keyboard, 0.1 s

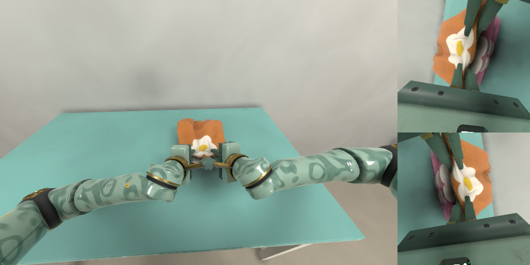R 57 379 315, -35 54 77, -3 -83 56, 7. L -25 380 312, 26 53 80, 2 83 -56, 9. Base. Head -3 41. Camera 461, 0 66 75, 100 0 0

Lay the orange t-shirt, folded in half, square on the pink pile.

R> e1 l1 x3 L> a1 q1 x1
